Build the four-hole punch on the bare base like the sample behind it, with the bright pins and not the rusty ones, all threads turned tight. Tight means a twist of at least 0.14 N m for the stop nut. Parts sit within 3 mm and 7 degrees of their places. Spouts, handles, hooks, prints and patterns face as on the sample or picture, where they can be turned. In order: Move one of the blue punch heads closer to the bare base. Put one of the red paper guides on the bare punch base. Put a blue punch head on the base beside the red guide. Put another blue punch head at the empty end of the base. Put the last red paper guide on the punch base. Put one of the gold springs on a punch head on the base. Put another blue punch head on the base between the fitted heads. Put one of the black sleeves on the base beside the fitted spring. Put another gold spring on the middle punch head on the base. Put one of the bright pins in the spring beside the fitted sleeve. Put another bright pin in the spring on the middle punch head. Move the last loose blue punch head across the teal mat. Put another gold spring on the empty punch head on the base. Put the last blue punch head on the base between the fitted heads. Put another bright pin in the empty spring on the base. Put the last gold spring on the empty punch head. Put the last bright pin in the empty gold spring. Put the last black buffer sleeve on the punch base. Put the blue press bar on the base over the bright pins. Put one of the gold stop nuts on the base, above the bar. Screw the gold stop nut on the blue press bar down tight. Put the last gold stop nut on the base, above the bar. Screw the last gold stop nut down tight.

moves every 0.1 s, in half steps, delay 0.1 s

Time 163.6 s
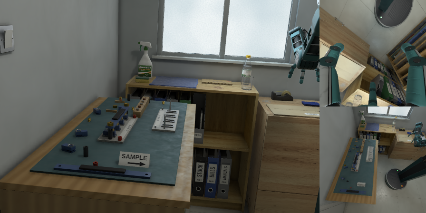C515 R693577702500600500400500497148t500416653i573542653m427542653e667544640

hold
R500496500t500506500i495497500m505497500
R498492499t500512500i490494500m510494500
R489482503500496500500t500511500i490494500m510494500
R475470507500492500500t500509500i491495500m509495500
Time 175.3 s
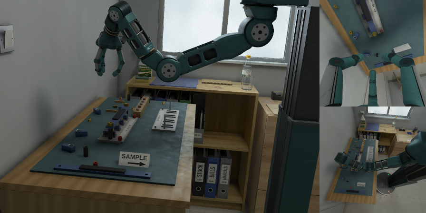C515 R446559581490599501548506413050t500466652i528516652m472516652e505551566

R500538500e500538500
R500538500e500538500
R500534500e498536499
R500538500e500540500
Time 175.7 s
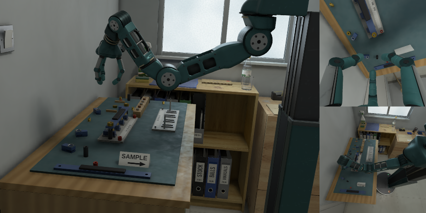C515 R446567581490599501548506413050t500466652i528516652m472516652e505559566

R500540500e500540500
R500540500e500540500
R500540500e500540500
R500540500e500540500
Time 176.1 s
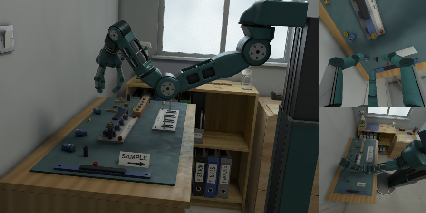C515 R446576581490599501548506413050t500466652i528516652m472516652e505568566

R500542500e500542500
R500540500e500542500
R500540500e500542500
R500540500e500542500
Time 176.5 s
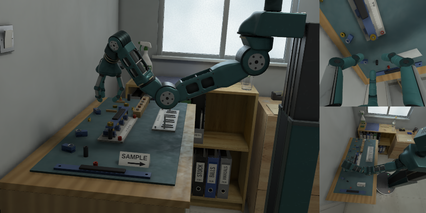C515 R446584581490599501548506413050t500466652i528516652m472516652e505575566

R500542500e500544500
R500544500e500544500
R500544500e500544500
R500540500e500542500
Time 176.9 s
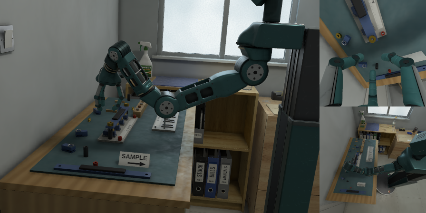C515 R446594581490599501548506413050t500466652i528516652m472516652e505586566

R502532501e497536501
R502524501e497528501
R500518500e498518499
R500510500
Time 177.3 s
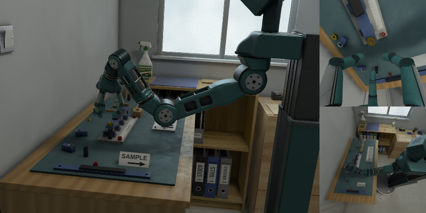C515 R446600581490599501548506413050t500466652i528516652m472516652e505592566

hold
hold
hold
R500498500
R498492499499498502500
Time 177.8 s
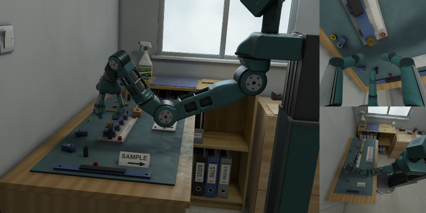C515 R446600581490599501548506413050t500466652i528516652m472516652e505592566

R491486495503492505500
R478484489503482509500
R461494477506468514500
R446510471508454515500
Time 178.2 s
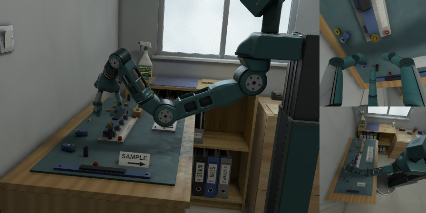C515 R441597579483599502559511420050t500466652i528516652m472516652e505592565

R436528463512446516500
R432540458513442519500
R430548455513444519500
R434554456514446517500
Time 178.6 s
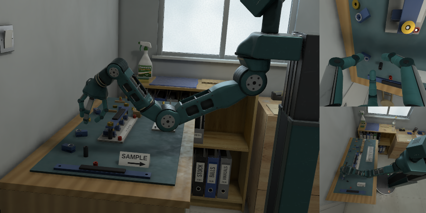C515 R427605570471596502583526451050t500466652i528516652m472516652e507598563

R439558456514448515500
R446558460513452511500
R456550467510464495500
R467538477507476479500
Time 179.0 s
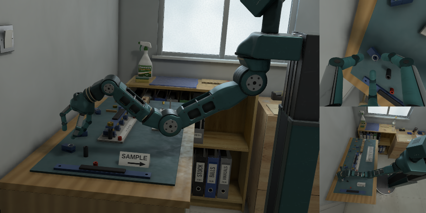C515 R415616562467595500593532484050t500466652i528516652m472516652e508599562

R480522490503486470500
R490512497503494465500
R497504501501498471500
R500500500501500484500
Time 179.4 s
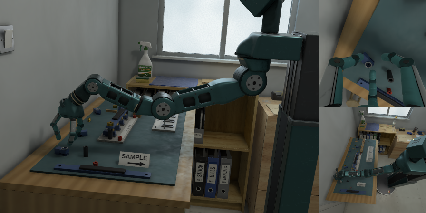C515 R413620560490599500599510491050t500466652i528516652m472516652e500579562

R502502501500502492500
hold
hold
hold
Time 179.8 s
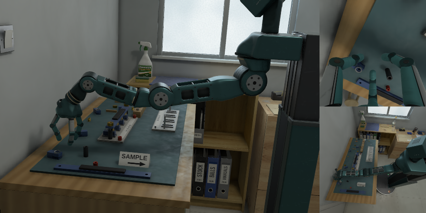C515 R413620560494600501599506491050t500466652i528516652m472516652e499575562

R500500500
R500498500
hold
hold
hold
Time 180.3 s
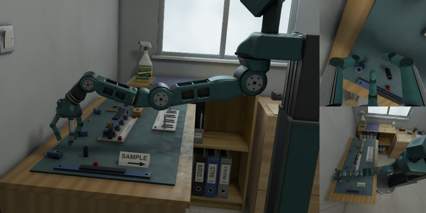C515 R413619560494600501599507491050t500466652i528516652m472516652e499575562

R500496500499500502500
R500492500
R500488500500500508500
R500482500501500517500
R504486501500498527500
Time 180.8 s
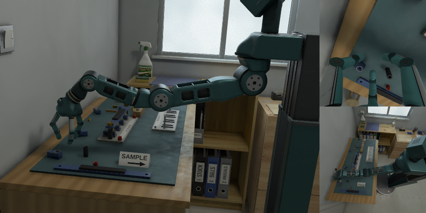C515 R413617560489599500599511491050t500466652i528516652m472516652e501581562

R504490499498500533500
R501494496498502533500
R493496487499504529500
R477502468502508515500
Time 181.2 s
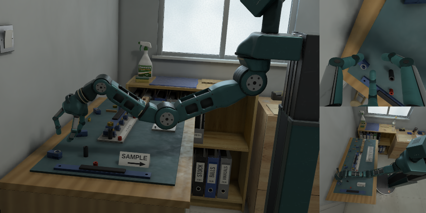C515 R413615560469595500595531490050t500466652i528516652m472516652e506595562

R461508450501514503500
R458512447504514495500
R464520453505512491500
R473518464502510492500
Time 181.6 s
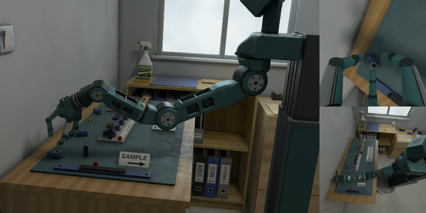C515 R405617550465594505592535482050t500466652i528516652m472516652e503585553

R486512479501506496500
R494508492
R497504497500502500500
hold
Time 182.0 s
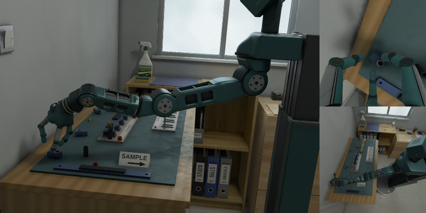C515 R402620546468594507592533479050t500466652i528516652m472516652e501577551

R500500500
hold
hold
R501510503500502500500
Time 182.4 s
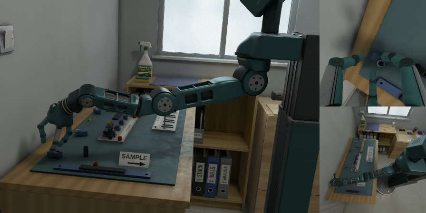C515 R402620546468595507592533479050t500466652i528516652m472516652e501577551

R501524504500504500500
R501534504501504498500
R499536502
R500526500
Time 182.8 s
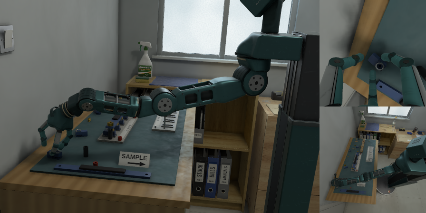C515 R402625547469595508592532477050t500466652i528516652m472516652e501576551

R500514500
R500506500
hold
hold
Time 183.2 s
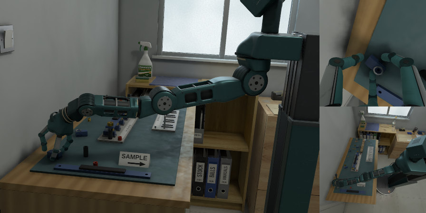C515 R402628547469595508592532477050t500466652i528516652m472516652e501576551

R503500499t500502500i498499500m502499500
R505500497500502500500t500504500i496498500m504498500
R509502497499502496500
R514502494498502493500t500504500i497498500m503498500
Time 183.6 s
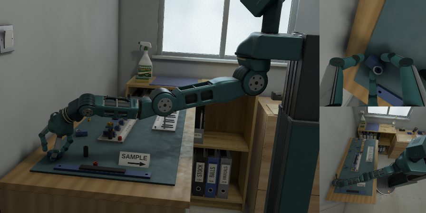C515 R403628546469595508592532476045t500469652i526515652m474515652e501577550

R521500492497504491500t500502500i497498499m503498499
R528502490495506488500t500506498i493496497m507496497
R531500489496506486500t500509497i489494496m511494496
R533502489497506484500t500509497i490495496m510495496
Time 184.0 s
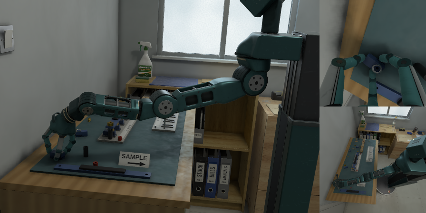C515 R408629545477597506593524472034t500472652i521512651m479512651e502580550

R531500489497506484500t500508497i492495497m508495497
R531500489496506486500t500507498i494496498m506497498
R526498491495504488500t500504499i496498499m504498499
R518498495497502491500t500502500i497499499m502499499
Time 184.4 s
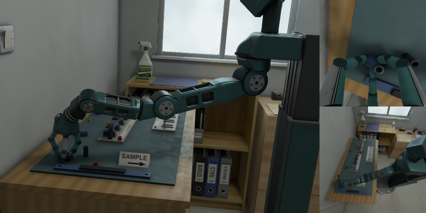C515 R414629542487599504594514468028t500476651i519511650m482510650e502580549

R507496498t500500501i499500500m501500500
R498496499t500499501i500500501m500501501
R496496501t500498501i501501501m499501501
Ri501501500m498501500
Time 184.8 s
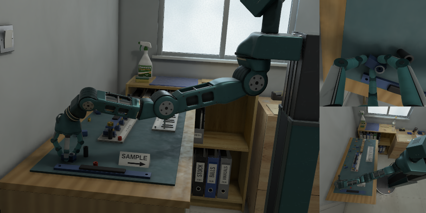C515 R416628542490599504594510467030t500475652i520512652m481511651e502578549

Rt500498501i504502501m496502501
hold
Rt500499500
hold
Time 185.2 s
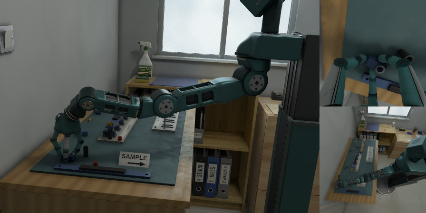C515 R415628542490599503594510467038t500473652i524514653m477513652e502578549

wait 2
Rt500503500i497498500m502499500
Rt500505500i495497500m504498500
R502500501
Rt500505500i495497500m504498500
Rt500501500i495497500m504498500
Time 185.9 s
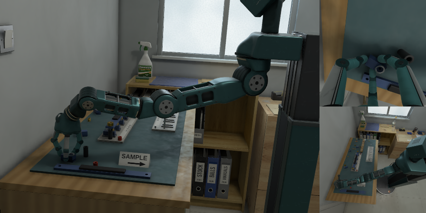C515 R415628542490599503594510467030t500477653i519511653m480512652e502578549

Rt500501499i498499499m501499499
Rt500505498i494497497m505497497
Rt500507498i493496496m507496497
Rt500506498
R500496500
R500490500
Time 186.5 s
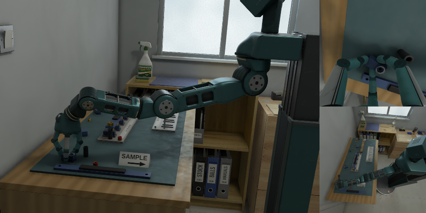C515 R416628542490599504594510467026t500479652i518510652m481511652e502579549

R502476501
R506464502
R520454504501500498500
R538450506499500496500
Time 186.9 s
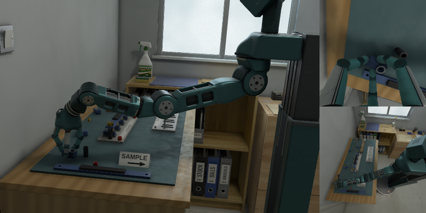C515 R417621542491600504594510467025t500480652i518510652m481511652e502580549

R556454507497500495500
R572464512498500493500
R583476516497500491500
R586484514497500491500t500502499i493497496m507496496
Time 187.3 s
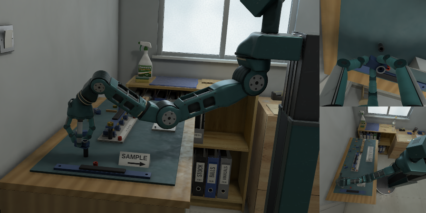C515 R432613544495600502594506467025t500480652i518510652m481511652e506592550

R578492512499500491500i493497496
R566498510499500491500i493497497
R542500507i493497497m507497497
R522500505499502496500i493497497m507497497
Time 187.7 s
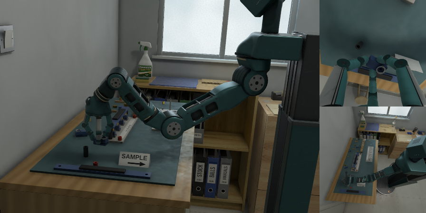C515 R446613546499600500594501467025t500480652i518510652m481511652e510600551

R510500503i492497497m507497497
Ri492497497m507497497
Ri492497497m507497497
Ri492497497m507497497
Ri492498497m507497497
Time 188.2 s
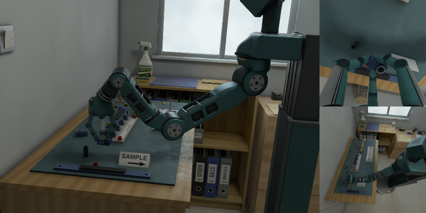C515 R447613547500600500594500466025t500480652i518510652m481511652e510600551

R500500500i492498497m507497497
Ri492498497m507497497
Ri492498497m508497497e504496501
Ri492498497m508497497e506492502
Ri492498497m508497497e508490502
Ri492498497m508497497e510490503
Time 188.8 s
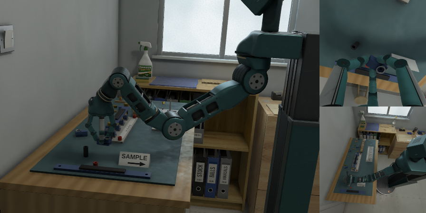C515 R447613547500600500594500466025t500480652i518510652m481511652e512599551

R500500500i492498497m508497497e511488504
Ri492498497m508497497e511486504
R500500500i492498497m508497497e514484502
Ri492498497m508497497e514482502
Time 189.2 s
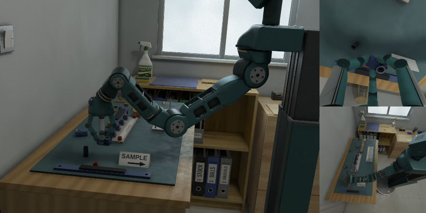C515 R447613547500600500594500466025t500480652i518510652m481511652e514596552

Ri492498497m508497497e514480502
Ri492498497m508497497e516480503
Ri492498497m508497497e516478503
Ri492498497m508497497e516478503
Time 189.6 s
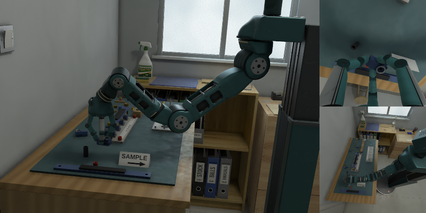C515 R447613547500600500594500466025t500480652i518510652m481511652e517591553

Rt500502500i492498497m509497497e514476502
Ri492498497m509497497e514476502
Ri492498497m508497497e513476504
Ri492498497m508498497e513476504
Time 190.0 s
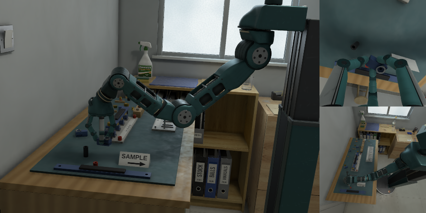C515 R447613547500600500594500466025t500480652i518510652m481511652e520586553

Ri491498497m508498496e513474504
Ri491498497m508498496e514472502
Ri491498497m508498497e514470502
Ri491498497m508498497e511470504
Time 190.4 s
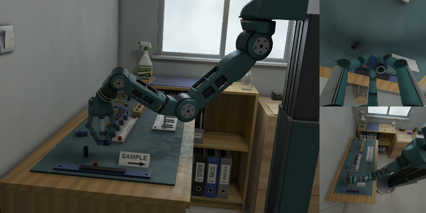C515 R447613547500600500594500466025t500480652i518510652m481511652e523580554

Ri492498497m508498497e510474503
Ri491498497m509497497e508478502
R500496500t500501499i491498497m509497497e506482502
Ri491498497m509498497e504486501
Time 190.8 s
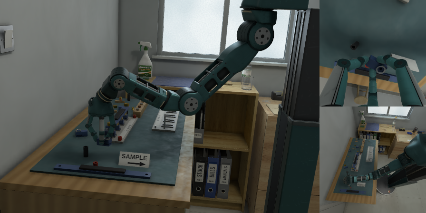C515 R447613547500600500594500466025t500480652i518510652m481511652e524576554

Ri492499496m508498496
Ri492499496m508498496e502494501
Ri492499497m508498497
Ri492499497m508498497
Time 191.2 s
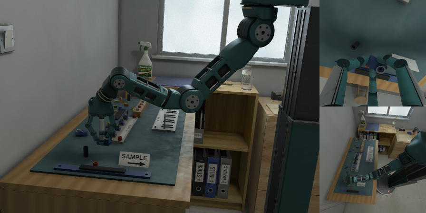C515 R447613547500600500594500466025t500480652i518510652m481511652e525574554

Ri491499497m508498497
Ri491498497m509498497
Ri491498497m509498497
Ri491499497m509498497
R500494500i492499497m508498497
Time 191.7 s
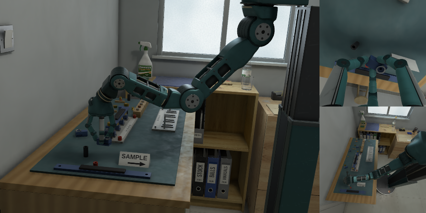C515 R447613547500600500594500466025t500480652i518510652m481511652e525574554

R502488501i492499497m508498497
R502482507500508500500i491499497m509498497
R503480516500520500500i491498497m509498497
R504486526502538501500i491499497m509498497
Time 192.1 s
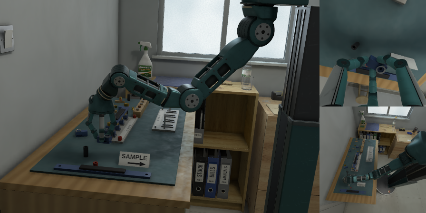C515 R447610548500600500592500460025t500480652i518510652m481511652e524573554

R506498535502554501500i491499497m509498497
R507512544501562503500i492499497m509498497
R508522547501566503500i491499497m508498497
R510532547501568503500i491499497m508498497
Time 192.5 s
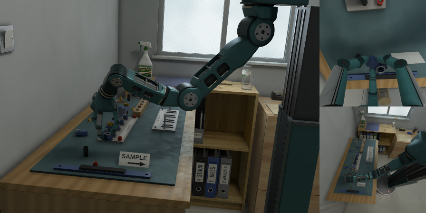C515 R448612557499600501566502425025t500479652i518510652m481511652e523572555

R509538545501566503500i491499496m509498496
R507542538501556503500i491498496m509498496
R504540528501542503500i491499497m508498497
R503528516500524500500i492499497m508498497
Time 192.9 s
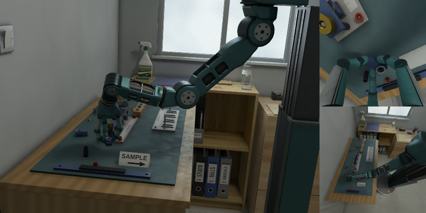C515 R450621565498600502530503405025t500479652i518510652m481511652e522571557

R502514507500510500500i492499497m508498497
R499504502i491499497m508498497
R500502500i491498497m508498497
Ri491499497m509498497
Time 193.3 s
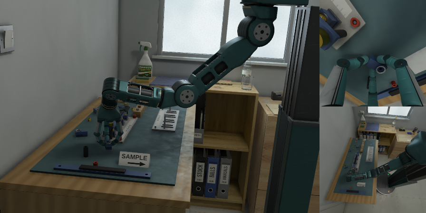C515 R450623566498600503526503403025t500479652i518510652m481511652e521570558

Ri491499497m508498497
Ri491499497m509498497
Ri491498496m509498496
Ri491498496m509498496
Ri491499497m509498497
Ri492499497m508498497
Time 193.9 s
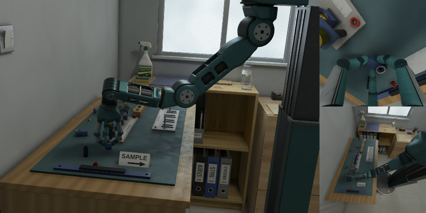C515 R450623566498600503526503403025t500479652i518510652m481511652e521570558

R501502498501500498500i492499497m508498497
R501508498501500496500i491499497m509498497
R501514498501500496500i491498497m509498497
R500516500i491499497m509498497
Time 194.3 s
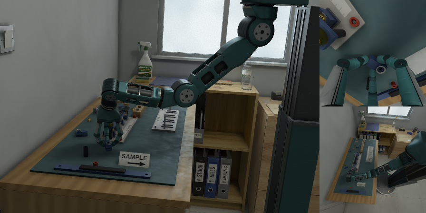C515 R450625566499600503526503403025t500479652i518510652m481511652e520569557

R500514500i491498497m509498497
R500510500i491499496m509498496
Ri491498496m509498496
R500500500i492499497m508498497
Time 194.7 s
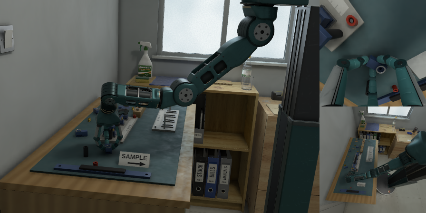C515 R450628566500600503526503403025t500479652i518510652m481511652e520569557

Ri492499497m508498497
Ri492499497m508498497
Ri492499497m508498497
Ri492499497m508498497
R500500500t500501500i493499498m507498497
Ri497500499m503499499
R500498500t500499500i501500500m499500500
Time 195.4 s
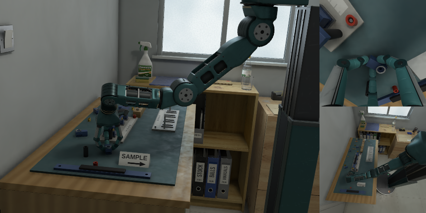C515 R450628566500600503526503403026t500479652i518510652m481511652e520569557

R500496500m499501500
R500494500t500498500i501501500m498501500
R502492501t500497500i502501500m498501500
R502488501500502500500t500494500i505503500m496502500
